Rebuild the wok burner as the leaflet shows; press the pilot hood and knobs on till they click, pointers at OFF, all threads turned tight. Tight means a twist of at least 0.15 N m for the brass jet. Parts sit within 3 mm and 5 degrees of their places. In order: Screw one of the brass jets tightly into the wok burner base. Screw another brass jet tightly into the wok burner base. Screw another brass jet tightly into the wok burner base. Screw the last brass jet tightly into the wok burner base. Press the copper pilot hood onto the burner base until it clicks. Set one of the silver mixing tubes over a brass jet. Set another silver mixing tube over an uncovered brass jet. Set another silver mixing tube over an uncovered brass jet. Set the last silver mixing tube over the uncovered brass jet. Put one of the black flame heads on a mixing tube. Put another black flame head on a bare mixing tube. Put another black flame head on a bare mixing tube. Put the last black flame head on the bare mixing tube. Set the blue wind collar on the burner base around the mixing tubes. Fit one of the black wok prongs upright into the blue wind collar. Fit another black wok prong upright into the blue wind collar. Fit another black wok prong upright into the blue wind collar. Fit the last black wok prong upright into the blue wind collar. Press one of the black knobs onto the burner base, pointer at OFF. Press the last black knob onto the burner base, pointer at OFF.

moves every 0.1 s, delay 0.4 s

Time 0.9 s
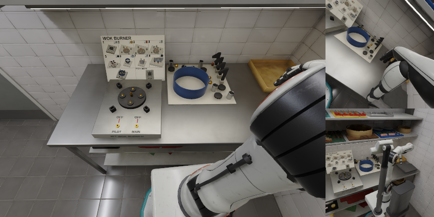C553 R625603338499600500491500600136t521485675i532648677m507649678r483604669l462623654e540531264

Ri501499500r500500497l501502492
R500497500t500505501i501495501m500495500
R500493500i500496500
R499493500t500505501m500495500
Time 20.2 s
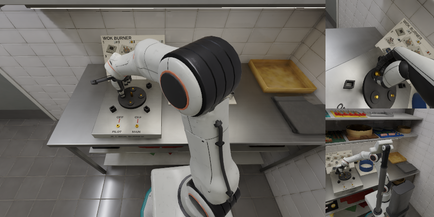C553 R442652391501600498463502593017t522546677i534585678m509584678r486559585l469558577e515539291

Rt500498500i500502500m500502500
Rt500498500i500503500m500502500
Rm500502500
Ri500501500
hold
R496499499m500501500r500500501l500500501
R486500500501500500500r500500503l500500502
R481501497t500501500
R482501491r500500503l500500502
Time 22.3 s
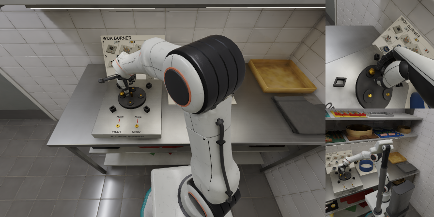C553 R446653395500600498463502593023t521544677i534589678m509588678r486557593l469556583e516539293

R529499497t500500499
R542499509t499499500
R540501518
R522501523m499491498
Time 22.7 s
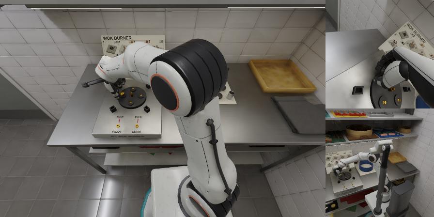C553 R434653388501600499463502593023t521544677i534589678m509589677r486557594l470555584e512540292

R495500516i499492499m500498500
R468499499i500498500
R461499484m500501500
R465498477t507504500m500501500
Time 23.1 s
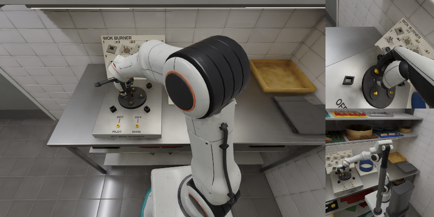C553 R447653391500600499462501593027t521544676i535595679m509590678r486557594l470555584e518538290

R483498481t507509499
R509499487t501502500
R530499498
R542499509t499499500
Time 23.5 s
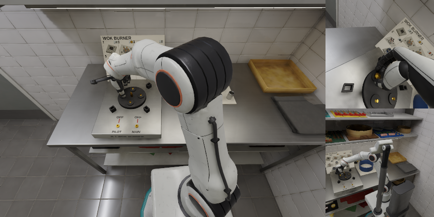C553 R438653392501600498463502593030t516537677i534588678m509588678r486557594l470555584e513540293

R539501518
R522501523m499492497
R495500515i498493498m500498499
R469499499m500500501
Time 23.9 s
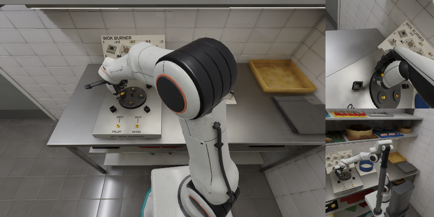C553 R439652387501600500462501593025t522545677i534588678m510595680r486557594l470555584e515538290

R460498484i500500501m500501501
R465498477i500501501
R483498481t506509499
R509500487t501502500
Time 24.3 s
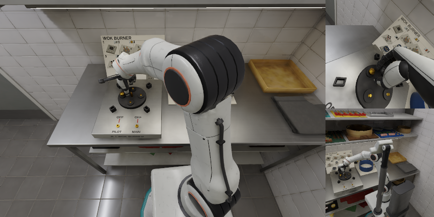C553 R446653395500600498463502593022t521544676i534588678m509588677r486557594l470555584e516539293

R529499498
R542499509
R540501518
R522501523m500492497
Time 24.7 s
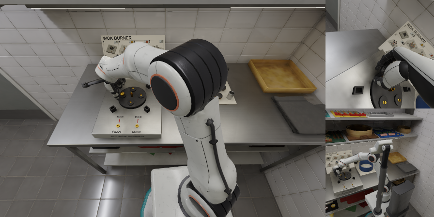C553 R434653388501600499463502593023t521544677i533589678m509589678r486557594l470555584e512540292

R495500515i499492498m500499499
R468499499i500498499
R460498484
R465498478i500501500
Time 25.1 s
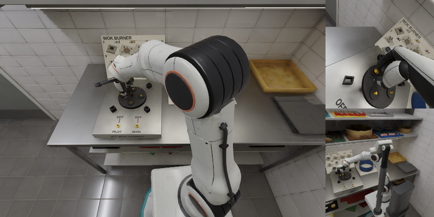C553 R447653391500600499462501593026t522545677i535595680m509590678r486557594l470555584e518538290

R484498481t506509498
R509500487t501502499
R529498498
R543498509
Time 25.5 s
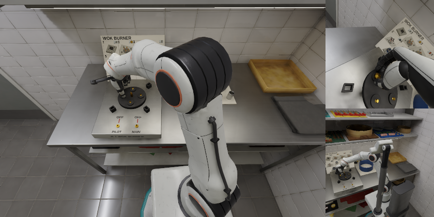C553 R438653392501600498463502593030t517537678i534588678m509589677r486557594l470555584e513540293

R540501518
R521501523m500492498
R494500515t500499501i499493499m500499500
R469499499
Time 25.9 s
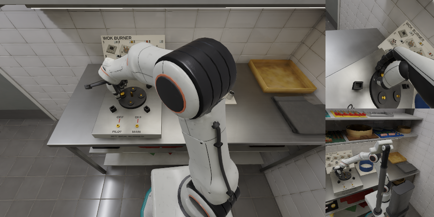C553 R439653387501600500463501593025t522545676i534588678m510594679r486557594l470555584e515539290

R461499484i500499500
R465498477i500501500
R483498480t506509498i500501500
R509499487t501503499
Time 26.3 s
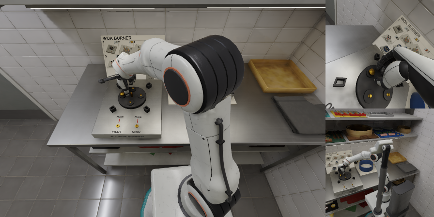C553 R446653395500600498463502593022t522544676i534589678m509588677r486557594l470555584e516539293

R530499498t500501500
R543499509t499499500
R539501518
R522501523m499492498
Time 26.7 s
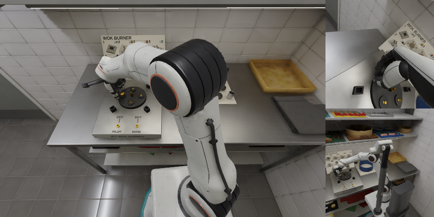C553 R434653388501600499463502593023t522544677i534589678m509588678r486557594l470555584e512540292

R498500515i498492498m500498500
R477499497i500498499m501500500
R476498486m500501500
R490498488i500501500m500501500
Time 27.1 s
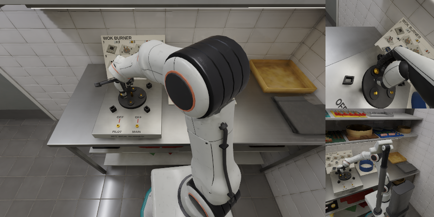C553 R447653391500600499462501593027t522544676i535595679m509590678r486557594l470555584e518538290

R501498495t504504500
Rt502504500
Rt502503500
hold
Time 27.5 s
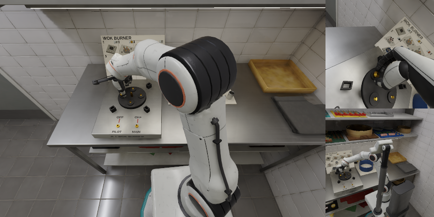C553 R442653392501600498463502593026t518541677i534588677m509588678r486557594l470555584e514540292

hold
R492499500501501500500
R483499499t500502499
R480499493
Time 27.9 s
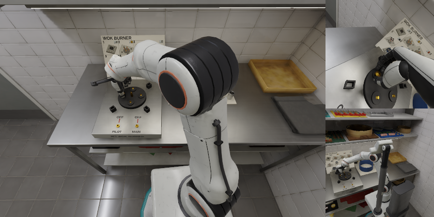C553 R442653391501600499463502593023t522544677i533588678m509589678r486557594l470555584e515539292

R485499489t499502499
R501499488500500501500t499499500
R518499491
R534498503t499498501
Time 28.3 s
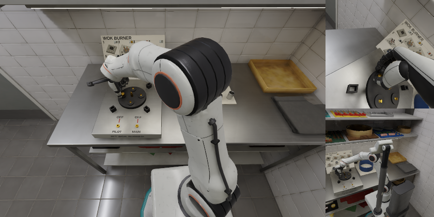C553 R437653391501600499464501593022t523545676i533588678m509589678r486557594l470555584e513540292

R543500513
R532501521m499491497
R509501521i499493499
R480499508m500499500
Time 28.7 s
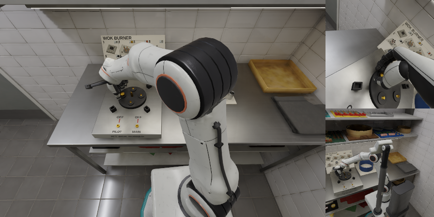C553 R439653387500600500463500593025t522545676i533588678m510595680r486557594l470555584e514539290

R462499491m500501500
R463498479i500501500
R472497478t510509499i500501500m500501500
R496499484
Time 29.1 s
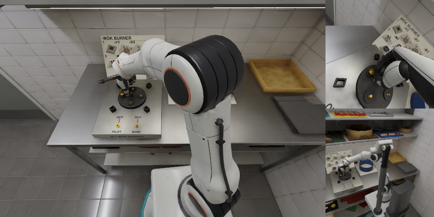C553 R446653395500600499464501593023t521544677i534588678m509587677r486557594l470555584e517539292

R519500492t501501499
R538498504t499500500
R543499514t499499500
R531501520m499492498
